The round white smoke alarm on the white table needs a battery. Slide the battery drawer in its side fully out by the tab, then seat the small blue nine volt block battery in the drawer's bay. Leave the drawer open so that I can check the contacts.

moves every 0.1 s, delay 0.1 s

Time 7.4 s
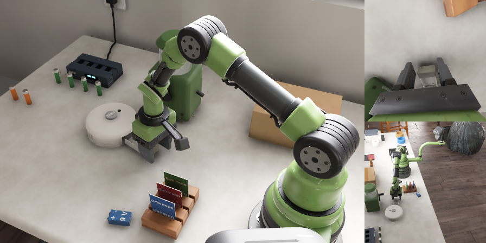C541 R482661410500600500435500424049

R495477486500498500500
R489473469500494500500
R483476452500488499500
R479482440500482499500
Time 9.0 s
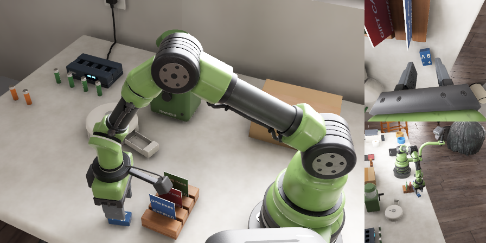C541 R466654365500600500485500401042

R499506499
R499512499
R499518498
R499520499
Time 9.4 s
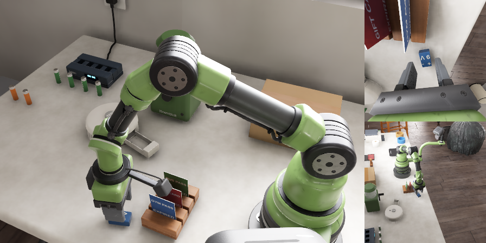C541 R466655365500600500485500401042

R500518499
R500514500
hold
hold
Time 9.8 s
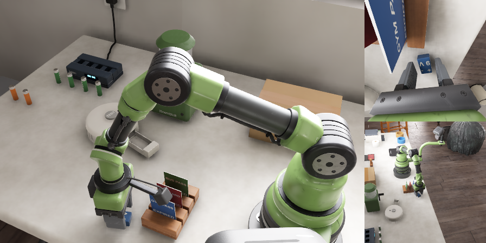C541 R466662365500600500485500401042

hold
R500501500500500500460
R500501500500500500460
R500500500500500500461
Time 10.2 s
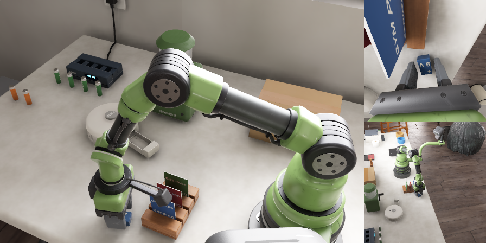C541 R466662365500600500485500401028

hold
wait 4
R500492501
R500484504500501500500
R501474517500502500500
